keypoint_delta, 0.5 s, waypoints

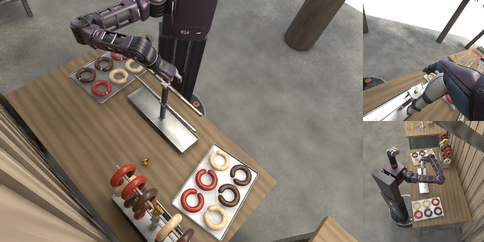R 41 811 675, 5 97 24, 97 1 -25, 81, tips 13 -11 103, 20 86 105, 5 89 105, -8 34 55, -18 32 50. Base. Camera 1158, 10 86 50, 99 -12 0

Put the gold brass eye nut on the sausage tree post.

R495504475557488539500487522t500520501i500488500m500484500r500499499l500501500
